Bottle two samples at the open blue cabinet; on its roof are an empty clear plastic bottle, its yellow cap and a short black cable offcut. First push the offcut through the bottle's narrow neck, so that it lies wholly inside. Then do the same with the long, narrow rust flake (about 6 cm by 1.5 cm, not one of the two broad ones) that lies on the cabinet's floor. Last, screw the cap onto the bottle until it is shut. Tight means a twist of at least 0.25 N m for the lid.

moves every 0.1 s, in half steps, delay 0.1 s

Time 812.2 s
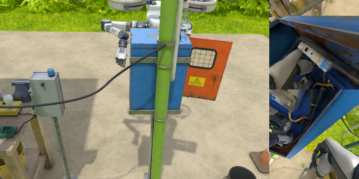C535 R490695601500600500489500401000t518537605i520548606m506544566r490542559l478541554e454647681 L531742556518522404590457507000t532422595i528391622m505459564r490463559l478462555e596692634

Rm500500501r500500501l501500501 L494502495506510502500i501498499
L495502496506510502500i501497499
Rm500500502 Lt500501500
Rt500502499i500498499m499500500 L498500499502502501500i502496498
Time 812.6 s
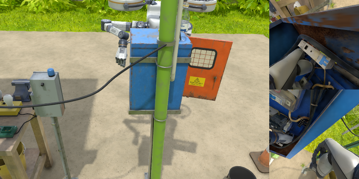C535 R490695601500600500489500401000t518536605i520549607m507544567r490542560l479541554e454647681 L529742556511526404591458499000t533421595i528392622m505459564r490463559l478462555e598691632

Rm500500499r500500499l500500499 L500500497
Rm500500498r500501498l500500498 Li501497499
Rt500499500i500499500r500500499l500500499
Rt500500501m500500501 L498496499495502496500
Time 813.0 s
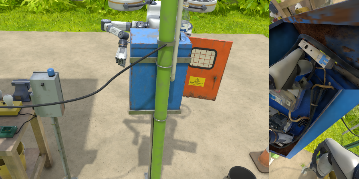C535 R490695601500600500489500401000t518537605i520549607m506544565r490542558l478541553e454647681 L529742556510527404591459498000t533422594i528391622m505459564r490463559l478462555e598691632

Rt500500501r500499501l501500501 L497490500491506493500i501497499
Rt500501500m500500502r500500501 L496492499495508496500i501499499
Rt500502499i500498499m500501500 L494498498503508505500i500501500
Rm500501499r500501499l500500499 L494502498508508509500
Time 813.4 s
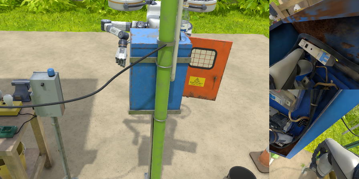C535 R490695601500600500489500401000t518536606i520549607m507544567r490542560l479541554e454647681 L528741556506524403590458495000t533422594i529389621m505459564r490463559l478462555e599690632

L494504498510506510500
Rt500500499i500500499m500500499 L494504498510506510500
Rm500499501r500499500l500500501 L494504498508504509500
Rr500499501 L495504496502506504500
